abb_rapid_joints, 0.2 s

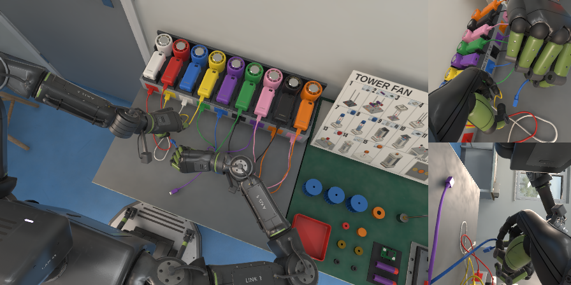R joints 45 63 -57 117 -41 49 46, 375 -88 106, 45 73 -51, -73 63 25, 0, tips 18 43 107, 20 55 108, 6 45 63, -10 43 56, -22 41 51. L joints 122 13 -125 115 64 -36 70, 427 -44 98, 9 7 -99, -67 75 -1, 10, tips 17 -29 106, 18 -65 108, 7 -43 74, -10 -40 66, -21 -39 60. Torso joints 343. Base. Camera 174 -274 951, 30 10 -95, 34 -94 1
T_ROB_R: MoveAbsJ [45.0,63.2,-57.2,116.6,-41.0,49.3,45.9], vmax, fine, tool0;
T_ROB_R: g_MoveTo 0.0;
T_ROB_R: Set_thumb [17.8,42.7,107.0];
T_ROB_R: Set_index [19.7,55.0,108.0];
T_ROB_R: Set_middle [6.5,45.1,62.7];
T_ROB_R: Set_ring [-10.0,42.6,55.7];
T_ROB_R: Set_little [-21.7,41.5,50.6];
T_ROB_L: MoveAbsJ [121.7,12.7,-125.1,114.8,64.0,-36.4,69.7], vmax, fine, tool0;
T_ROB_L: g_MoveTo 9.7;
T_ROB_L: Set_thumb [17.4,-29.2,106.4];
T_ROB_L: Set_index [17.5,-64.8,107.7];
T_ROB_L: Set_middle [6.6,-43.1,74.5];
T_ROB_L: Set_ring [-10.2,-40.3,66.2];
T_ROB_L: Set_little [-21.5,-39.0,60.1];
Set_torso [343.1];
Set_base [0.0,0.0,0.0];

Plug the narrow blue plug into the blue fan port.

T_ROB_R: MoveAbsJ [45.0,63.2,-57.2,116.6,-41.0,49.3,46.0], vmax, fine, tool0;
T_ROB_R: Set_thumb [19.0,52.5,100.9];
T_ROB_R: Set_index [20.5,47.0,103.3];
T_ROB_R: Set_middle [6.5,44.3,62.8];
T_ROB_R: Set_ring [-10.2,42.8,55.4];
T_ROB_R: Set_little [-21.0,40.6,51.3];
T_ROB_L: MoveAbsJ [121.7,12.8,-125.2,114.7,64.0,-36.2,69.5], vmax, fine, tool0;
T_ROB_L: g_MoveTo 10.0;
T_ROB_L: Set_thumb [17.5,-29.0,106.5];
T_ROB_L: Set_index [17.0,-64.8,107.6];
T_ROB_L: Set_middle [6.5,-43.2,74.6];
T_ROB_L: Set_ring [-10.4,-40.0,65.5];
T_ROB_L: Set_little [-20.9,-39.1,59.4];
Set_base [0.0,0.1,0.0];
